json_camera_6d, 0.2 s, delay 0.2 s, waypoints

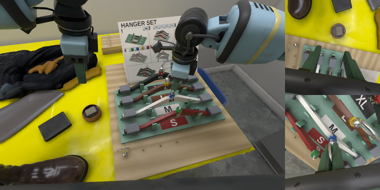R 119 -32 468, 0 62 78, 29 -75 59, 4. L -172 -65 366, -22 64 74, -23 -77 60, 48. Base. Head -2 52. Camera 534, 0 -61 -79
{"right": {"position": [0.119, -0.032, 0.468], "rotation": [-0.958, -0.221, 0.181, 0.286, -0.751, 0.595], "gripper": 0.004}, "left": {"position": [-0.172, -0.065, 0.366], "rotation": [-0.949, 0.041, -0.313, -0.230, -0.769, 0.597], "gripper": 0.048}, "base": [0.000, 0.000, 0.000], "head": [-0.036, 0.909]}

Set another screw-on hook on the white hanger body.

{"right": {"position": [0.119, -0.030, 0.470], "rotation": [-0.320, -0.743, 0.588, 0.947, -0.257, 0.190], "gripper": 0.000}, "left": {"position": [-0.173, -0.066, 0.366], "rotation": [-0.948, 0.040, -0.314, -0.229, -0.771, 0.594], "gripper": 0.048}, "base": [0.000, 0.000, 0.000], "head": [-0.035, 0.909]}
